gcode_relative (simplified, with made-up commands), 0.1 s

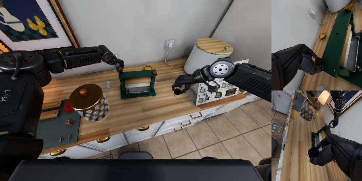R 434 -231 266, 0 0 -100, 40 92 0, 18, tips 12 18 104, 12 59 105, 6 38 53, -9 36 47, -19 35 43. L 656 112 222, 0 3 -100, -87 49 2, 13, tips 14 -22 104, 12 -57 105, 5 -38 53, -8 -35 47, -18 -35 43. Base. Head 0 52. Camera 129 -1 660, 61 0 -79, 0 -100 0

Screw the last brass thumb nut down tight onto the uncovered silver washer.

T1 G91 G1 X0.0 Y0.0 Z0.0 A0.0 B0.0 C0.0 S3.2
T2 G91 G1 X0.0 Y0.0 Z0.0 A0.3 B0.4 C-10.8 S0.0
